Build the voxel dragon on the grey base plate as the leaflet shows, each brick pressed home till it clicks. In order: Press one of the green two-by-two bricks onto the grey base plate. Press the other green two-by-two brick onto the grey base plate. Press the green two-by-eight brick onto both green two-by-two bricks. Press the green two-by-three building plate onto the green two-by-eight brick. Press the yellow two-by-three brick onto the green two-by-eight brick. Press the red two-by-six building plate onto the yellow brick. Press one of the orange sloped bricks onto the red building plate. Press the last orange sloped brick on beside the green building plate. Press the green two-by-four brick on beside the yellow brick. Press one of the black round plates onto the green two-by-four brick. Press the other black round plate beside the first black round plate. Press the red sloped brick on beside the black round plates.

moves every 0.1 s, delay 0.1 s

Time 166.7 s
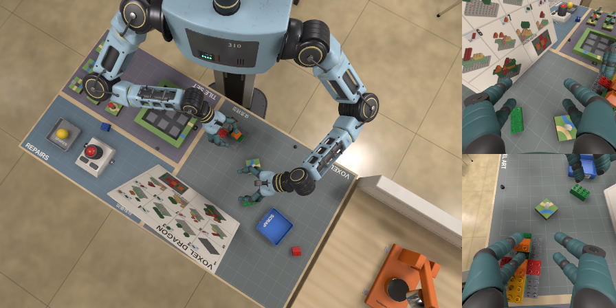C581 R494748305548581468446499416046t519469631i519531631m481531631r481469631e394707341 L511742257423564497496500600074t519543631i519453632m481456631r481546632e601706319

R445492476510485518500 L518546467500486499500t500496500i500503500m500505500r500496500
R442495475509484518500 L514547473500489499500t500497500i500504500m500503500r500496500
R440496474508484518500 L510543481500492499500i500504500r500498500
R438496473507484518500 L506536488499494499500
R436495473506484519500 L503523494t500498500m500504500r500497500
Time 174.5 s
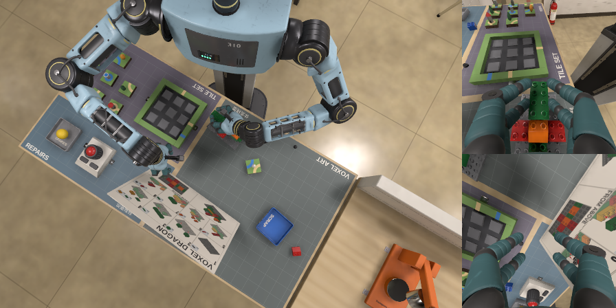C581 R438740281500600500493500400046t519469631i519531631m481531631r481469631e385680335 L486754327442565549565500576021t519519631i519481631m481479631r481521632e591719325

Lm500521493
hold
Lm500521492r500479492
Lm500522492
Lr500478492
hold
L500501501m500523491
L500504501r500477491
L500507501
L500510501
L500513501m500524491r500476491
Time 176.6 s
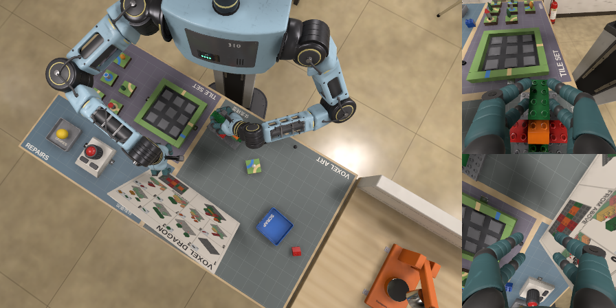C581 R438740281500600500493500400046t519469631i519531631m481531631r481469631e385680335 L486757326442565549565500576021t519519631i519481631m481479631r481521632e590720325

hold
Lr500472488
Lm500527489
L500500501t500512500i500487500m500515492r500484492
L499501502m500513493r500486492
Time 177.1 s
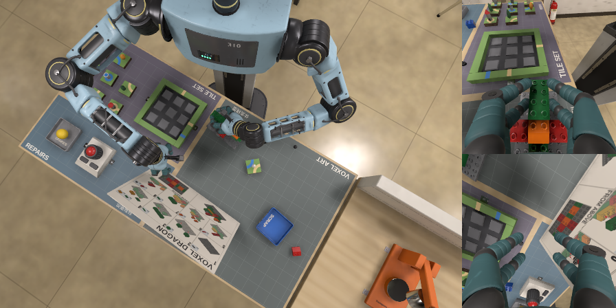C581 R438740281500600500493500400046t519469631i519531631m481531631r481469631e384680335 L486756327442565549565500576022t519519631i519481631m481479631r481521632e590719325

L499502502i500489500m500511493r500487493
Lm500510495r500489494
Lm500508496r500491495
Lm500507497r500493497
Lm500505498r500495498
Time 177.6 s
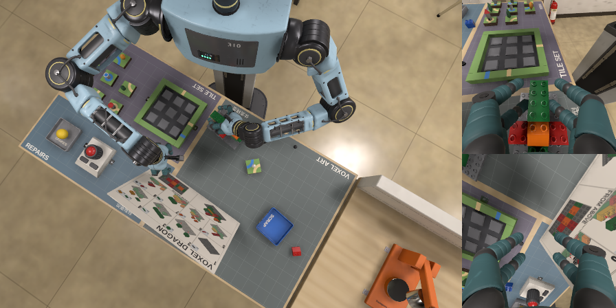C581 R438740282500600500493500400046t519469631i519531631m481531631r481469631e384680335 L486757327442565549565500576046t519531631i519469631m481478629r481521629e590720325

Lm500504499r500496499
Lm500502500r500498500
Lm500501500r500499500
Lm500499501r500501501
Lm500498501r500502501
Lm500496501r500504501
Lm500495501r500506501
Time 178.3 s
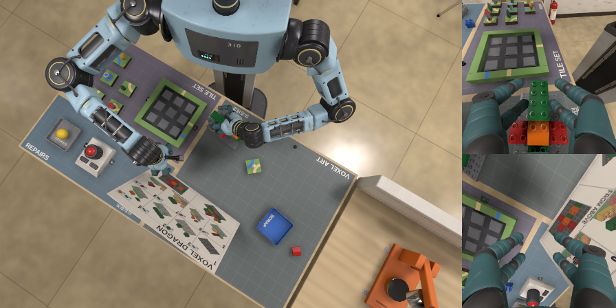C581 R438740282500600500493500400046t519469631i519531631m481531631r481469631e384680335 L486757327442565549565500576046t519531631i519469631m481476630r481524630e590720325

Lm500494501r500506501
Lm500495501r500505501
hold
hold
Lt500502501i500498501m500497501r500503501
Lt500510502i500490502m500489502r500511502
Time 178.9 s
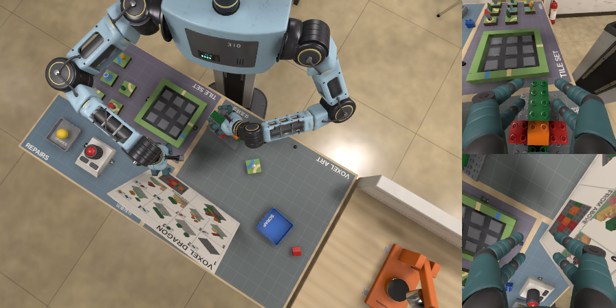C581 R438740282500600500493500400046t519469631i519531631m481531631r481469631e384680335 L486757327442565549565500576046t519531631i519469631m481470631r481530631e590720325

Lt500521502i500477502m500477502r500523502
Lt500530500i500470500m500469500r500531500
Lt500523498i500473498m500473498r500527498
Lt500516497
hold
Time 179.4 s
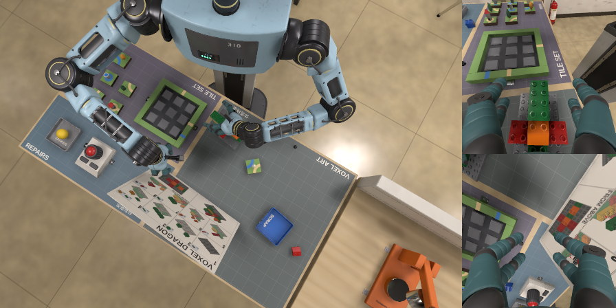C581 R438740282500600500493500400046t519469631i519531631m481531631r481469631e384680335 L486757327442565549565500576106t519561632i519439632m481439632r481561632e590720325

hold
hold
L506490499499501499500t500488500i500512500m500512500r500488500
L514482496498504497500i500512500
L528480491494508494500t500488500i500511500m500511500r500489500
L542484486491512491500t500489499i500510499m500510499r500490499
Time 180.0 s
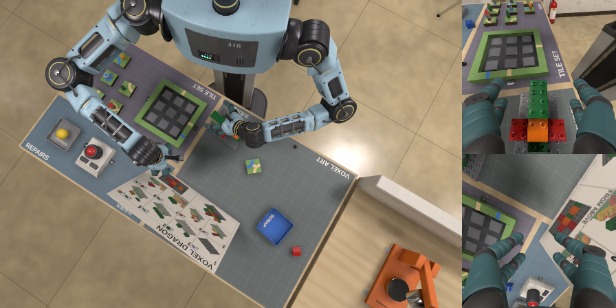C581 R438740282500600500493500400046t519469631i519531631m481531631r481469631e384680335 L487755327443566549566500575099t519557631i519442632m481442632r481558632e591719325

L553490482489515489500t500488498i500511500m500511500r500489499
L559496479487517488500t500488493i500511496m500511496r500489495
L562499479486518488500t500485485i500512489m500512489r500487488
L563502478485518488500t500485483i500515484m500515484r500483482
L564503478484518488500t500488487i500515484m500515484r500486485
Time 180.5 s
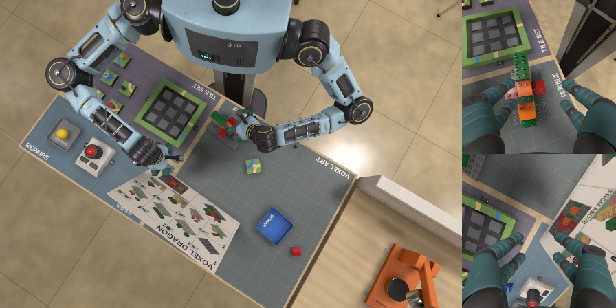C581 R438740281500600500493500400046t519469631i519531631m481531631r481469631e384680335 L507751319462579547579501562065t519539625i519458628m481458628r481542627e600708320

L564505478483517489500t500491491i500512487m500512487r500489488
L563507478483517490500t500492495i500509491m500509491r500492492
L562510478482518491500t500491497i500508494m500508494r500492495
L561514478482518491500t500497499i500509497m500508497r500492498
L560518478482519492500t500496500i500503499m500503499r500496499
